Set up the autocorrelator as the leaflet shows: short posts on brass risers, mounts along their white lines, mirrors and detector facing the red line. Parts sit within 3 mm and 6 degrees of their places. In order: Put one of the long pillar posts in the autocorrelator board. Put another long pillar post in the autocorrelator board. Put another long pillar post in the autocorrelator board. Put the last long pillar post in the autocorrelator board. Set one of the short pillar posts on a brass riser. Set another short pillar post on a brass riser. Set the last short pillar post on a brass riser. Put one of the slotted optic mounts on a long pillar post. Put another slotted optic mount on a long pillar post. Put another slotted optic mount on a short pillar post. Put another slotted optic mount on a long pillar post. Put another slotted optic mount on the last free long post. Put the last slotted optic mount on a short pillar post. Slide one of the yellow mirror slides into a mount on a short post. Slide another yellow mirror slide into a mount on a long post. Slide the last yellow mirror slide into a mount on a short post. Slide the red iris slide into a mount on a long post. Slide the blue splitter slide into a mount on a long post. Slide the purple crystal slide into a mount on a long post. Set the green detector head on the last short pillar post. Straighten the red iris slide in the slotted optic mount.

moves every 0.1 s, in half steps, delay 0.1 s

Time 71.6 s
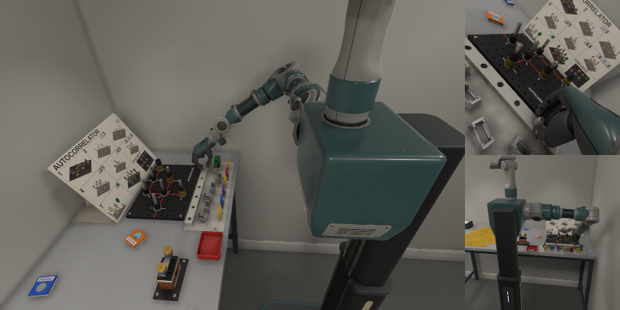C536 R458666463500600500402500482014t515532624i523560626m506562625r490540566l479539559e550572468

Rt500503500i500494499m500496500
Rt500504500i500494499m500496500
Rt500499500i500499500m500496500
Ri500501500m500496500
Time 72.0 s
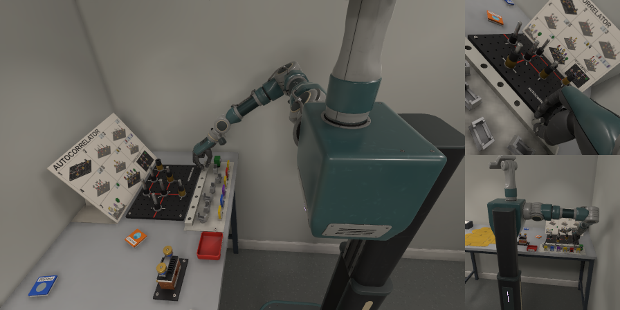C536 R458666463500600500402500482007t515534624i524555625m506557625r490540566l479539559e550572468

Rt500503499i499498499m500500499
R502494496t500509498i499496499m500500499r500501498l500500499
R500474496t500511498i499495499m500499499r500500497l500500497
R494448497t501509498m500497499r500500497
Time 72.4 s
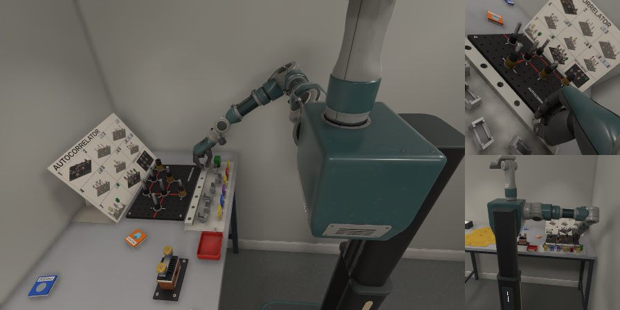C536 R458666463500600500402500482006t515534624i524555625m506556625r490540566l479539559e550572468

R470434501t501507498m500496498r500500497l501500498
R440434506i499494498m500495498r500500497l501501498
R412444508t501508497r500500497l501501498
R398456509t502510497m500495498r500500497l500500498
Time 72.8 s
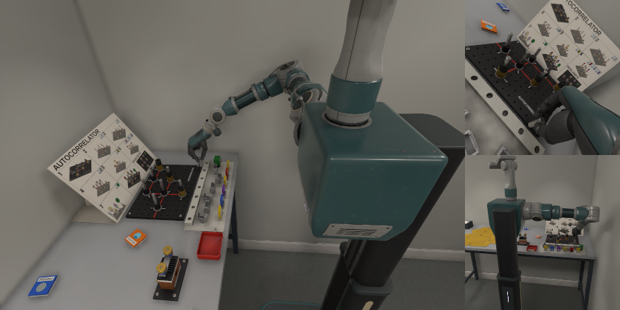C536 R452655464500600500402500482004t515536624i524554626m506556625r490540562l479540556e549571468

R390466510t502511497i498494498r500500497l500500498e413548488
R390472510t501509498l500500498e402542481
R390478510t501510497i498494497r500501498l500501498e395540472
R395486512e392532464
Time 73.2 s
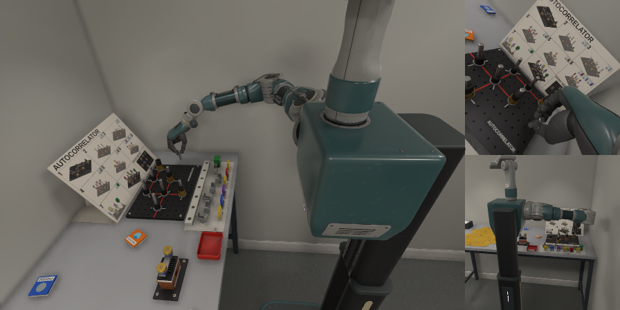C536 R429647467501600500402501482004t515536624i524554626m506556625r490540558l479540553e532581466

R403494511l500501499e393528456
R417498510r499501499l500501499
R444514505
R468522501
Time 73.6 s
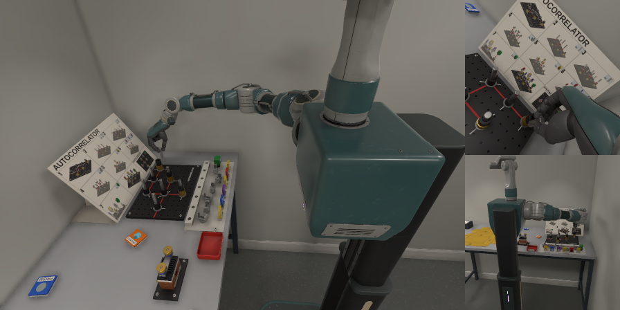C536 R408646469501600500402501482004t515536624i524554625m506556625r490541557l478542551e510586457

R488518499r500502499
Rt501506498i499495498m499496498
hold
hold
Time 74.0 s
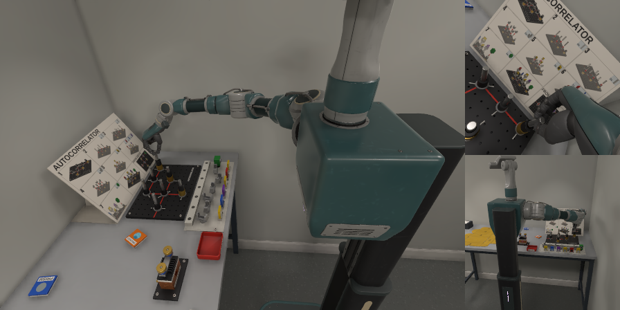C536 R403650470500600500402500482004t515536624i524554625m506556625r490543556l478542551e504589453

R502498498t501507498i499496499
hold
R502498496502500500500
R501500494504500500500
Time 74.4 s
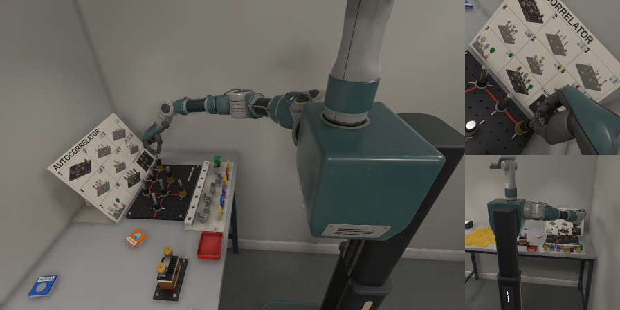C536 R403650470500600500402500482004t515536624i524554625m506556625r490543556l478542551e504589453

R501502494
R502506496
R504508498
R504510496
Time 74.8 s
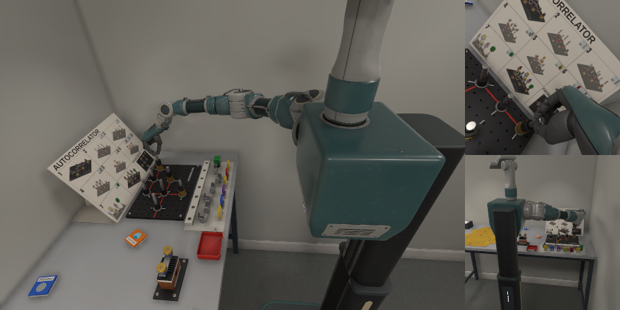C536 R403651470501600502402501482004t515536624i524553625m506556625r490543556l478542551e504589453

R502510496
R502508496
R502508496
R502508496
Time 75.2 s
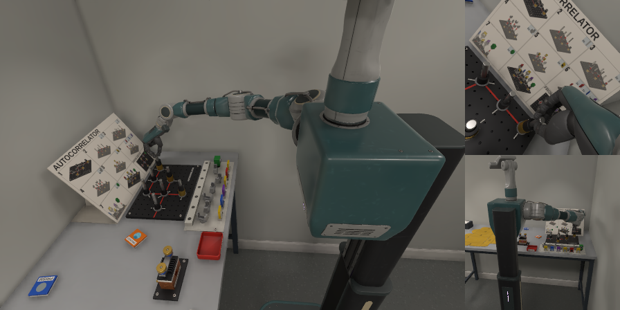C536 R403653470501600502402501482004t515536624i524553625m506555625r490543556l478542551e504590453

R502510498
R504512498t501509497i499496498
R504514496t501510497i498495498
R502512496t501511496m500496498
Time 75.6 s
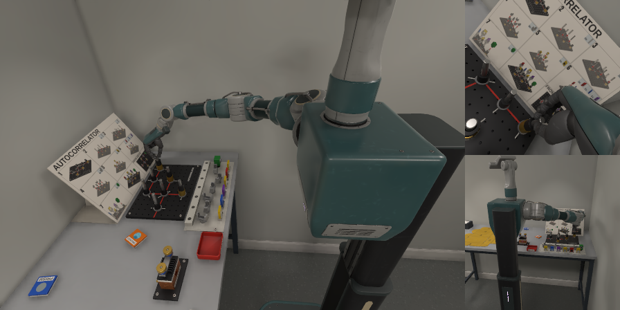C536 R403655470501600502402501482003t515536624i524553625m506555625r490543556l478542551e503591452

R502506496
hold
R502498498t501511497
hold
hold
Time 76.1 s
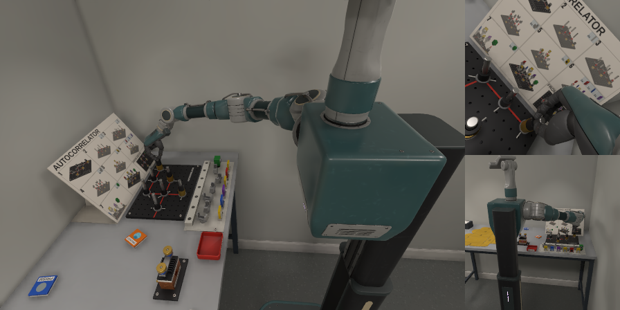C536 R403657470501600502402501482003t515536624i523553625m505555624r490543556l478542551e503592451

hold
R502498496
hold
Rt500506498i499497499m500498499
Rt500501500i500499500m500499500
Rt500499500i500501500m500501500
R502498498t500499500i500502500m500502500
R502498498500502500500t500498500i500503500m500503500
Rt500498500i500503500m500503500
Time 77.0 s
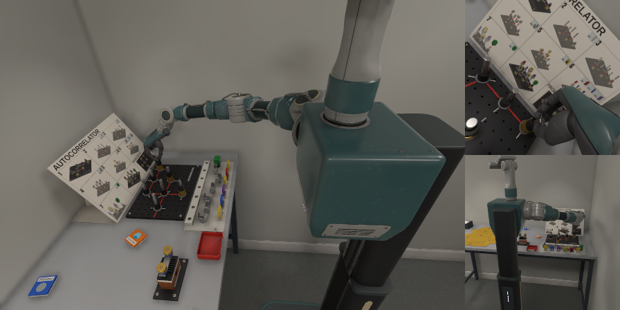C536 R403657470501600502402501482008t515533625i523555625m505556625r490543556l478542551e503592451

R504486496t500497499i500504500m500504500
R505466493t500492499i500512500m500509500r500499502l500500503
R517448484500506500500t500487500i500516500m500514501r500498506l501498505
R539446468500512500500t500484500i500519500m501517500r500499504l501497505
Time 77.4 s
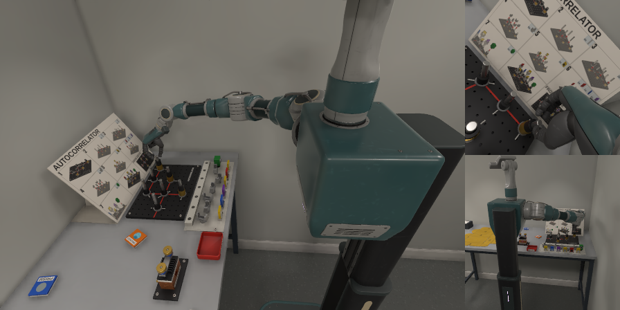C536 R403653469501600502401501483022t515527624i523564625m505564625r490542557l478542552e504591452

R562456450500516500500i500513500m501513500r500497504l501498504
R577470439500516500500t500494500r500498504l500500503
R582484430498516500500l500500502
R584494428498514500500i500501500l500500502
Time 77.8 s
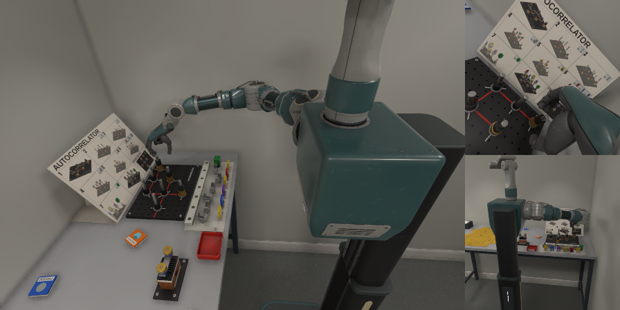C536 R416645459501600502400501494051t515513624i523580625m506579625r490539563l479540558e519584462

R583502426498514500500r500501501
R582506428498514500500r500501501
R584510428498514498500r500501501
R584514430498514498500
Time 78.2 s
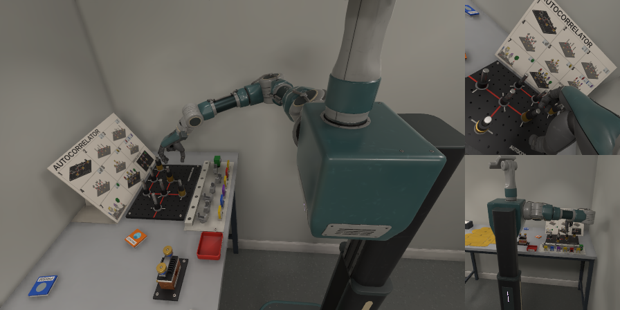C536 R433646445500600502400500505052t515513624i523580625m506580625r490540565l478539559e534580466

R582520430498514500500r500500501
R582524432500512500500
R580528432500512498500
R576532435498514498500
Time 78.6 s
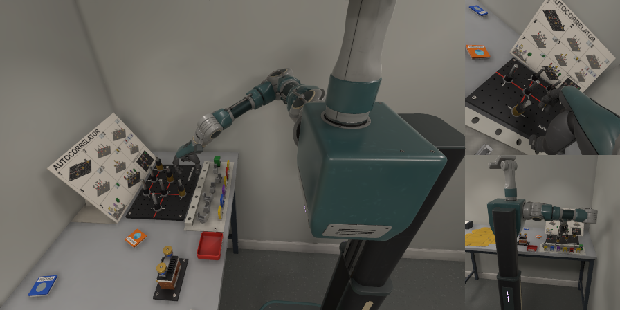C536 R450650431500600501401500514052t515513624i523580625m506580625r490540566l478539559e542576468

R569538441498516500500
R560542450500514500500
R545542462500512500500
R530542475500510500500
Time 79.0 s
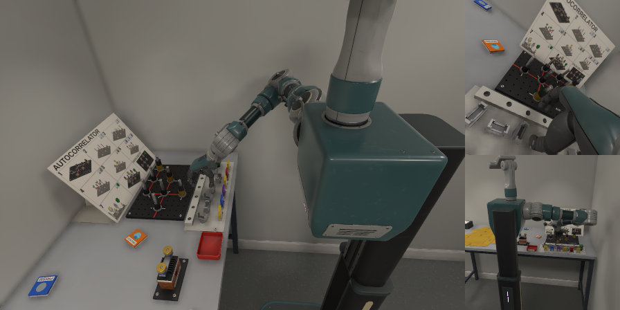C536 R464658420500600501403500524052t515513624i523580625m506580625r490540566l478539559e544578468

R517532486500508500500
R507516493
hold
hold
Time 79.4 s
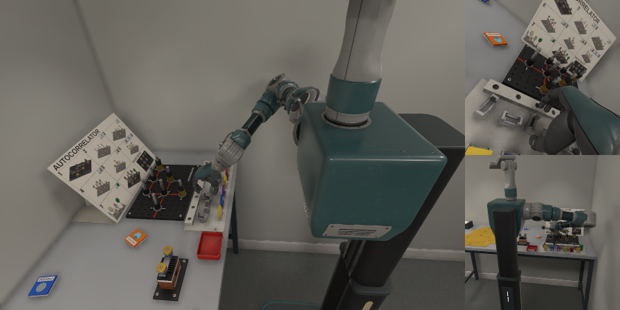C536 R466663417500600501404500529052t515513624i523580625m506580625r490540566l478539559e542582467

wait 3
R502500500
R502500502
R502500500
hold
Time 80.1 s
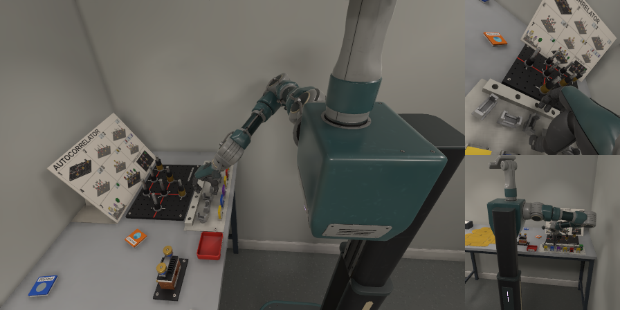C536 R466663418500600501404500529052t515513624i523580625m506580625r490540566l478539559e542582467

hold
R502512498
R504524496500502498500t500503500i500497500m500498500e492504501
R504526496t500505500i500495500m500496500
R502520498500500500500t500505500i500495500m500496500
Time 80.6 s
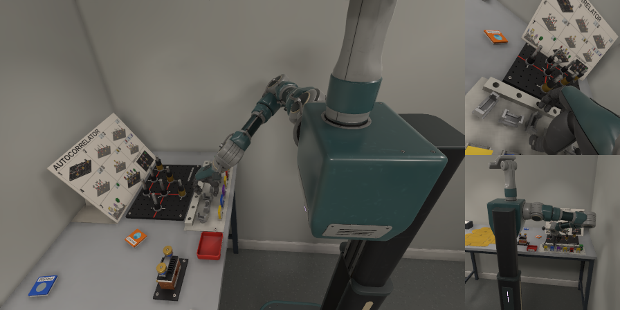C536 R467665418500600501404500529052t515513624i523580625m506580625r490540566l478539559e541583467

Rt500504500i500495500m500496500
R502504498t500504500i500495500m500496500
Rt500504500i500495500m500496500
Rt500504500i500498500m500496500
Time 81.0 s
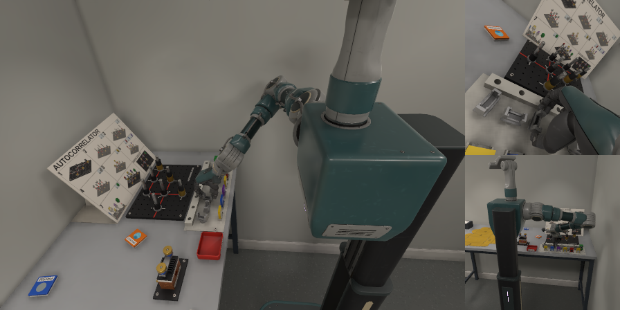C536 R467669418501600500404501529040t515519624i523574625m506575625r490540566l478539559e540584466

Rt500499500i500501500m500496500
Rt500502500i500498500m499500500
Rt501507499i500496499m500499499r500500499l501500499
Rt501512498i500494499m500497499r500500497l501500497
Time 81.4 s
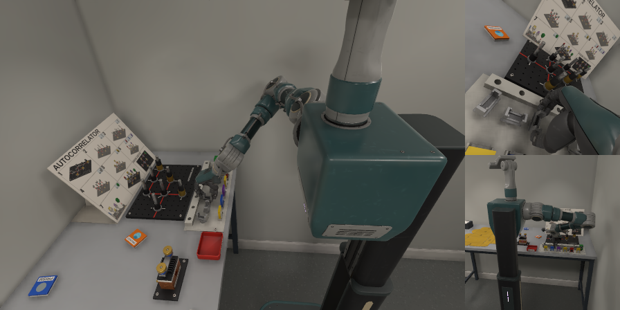C536 R467669417501600500404501529038t515519625i524572626m506572625r490540566l478539559e540584466

hold
R502496498i499494499m500495499r500500497l501500497
R500476498500502500500t501510498i499493499r500500497
R496450500500506500500r500500497l500500498
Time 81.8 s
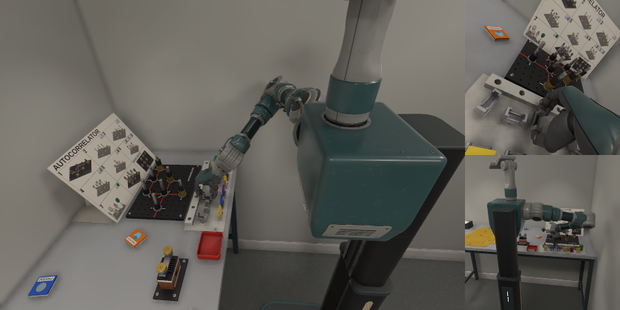C536 R467668417501600500404501529034t515522624i524572625m506570625r490540562l479539556e540584466

R480430502500512500500t501510499i498491499m500498500r500500497l500500498
R462422504500516502500
R440424508500518500500t502510498i498490498r500501497l500501498
R423432511500518500500l500501498
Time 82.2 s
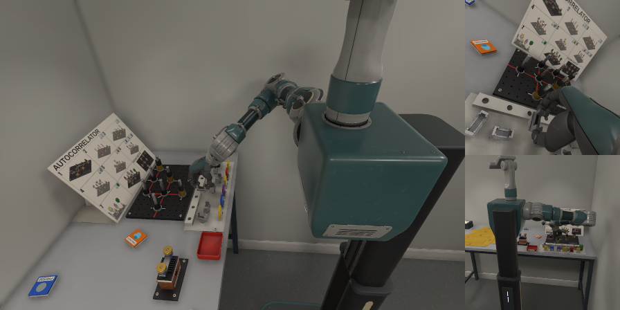C536 R461654419500600500407500538032t514522624i524572626m506568625r491540559l479540554e540581467

R411442512500518500500
R405452513500520500500r499501499l500501499
R401462515500520500500t503511498l500501499e426518477
R399470515500520502500e423512473
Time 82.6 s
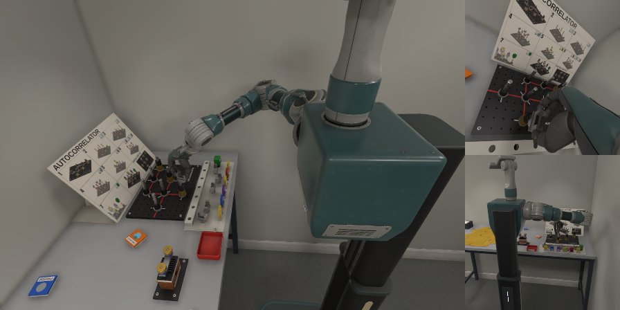C536 R441643422501600500413501550032t514522624i524571626m506568625r490541557l478541552e528585464

R399476515502520502500r500502499
R399484515502520500500
R399492515500520502500
R401500515500522502500
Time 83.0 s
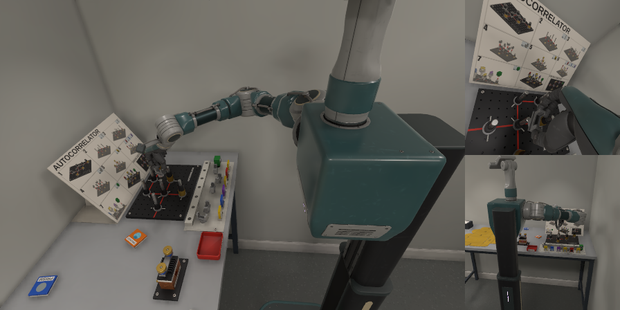C536 R419639426502600500422501562032t515522624i524572626m506568625r490543556l478542551e511588457

R413510514502522502500
R427518511502520502500
R452528506502516502500
R476532504502514502500
